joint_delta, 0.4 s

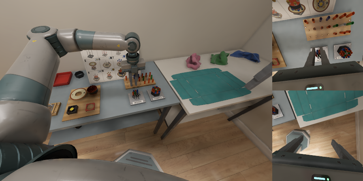R joints -9 126 18 115 125 -82 31, 447 -434 265, 0 0 -100, 0 -100 0, 128. L joints 99 31 -95 110 -83 87 -78, 552 112 86, -1 0 -100, 41 -91 0, 20. Torso joints 610. Base. Head 11 49. Camera 131 13 512, 65 12 -75, 19 -98 0

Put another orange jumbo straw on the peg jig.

R501500500499501499499500 L490502487365493501364500 T499 B500500500
